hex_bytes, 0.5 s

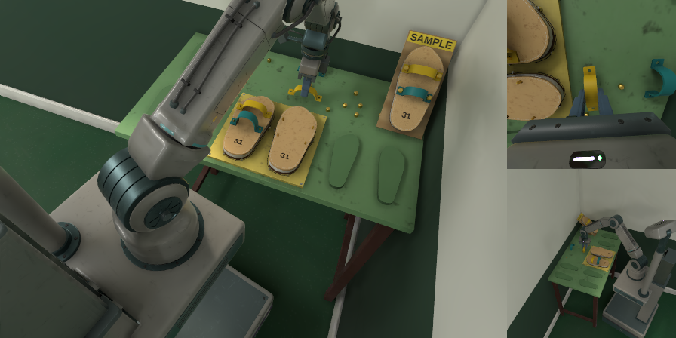R 173 656 749, 0 100 0, 30 0 95, 21. Base. Camera 700, 3 82 58, 100 -3 0

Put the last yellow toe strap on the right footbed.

7C82E16798067ED89AE61800800800
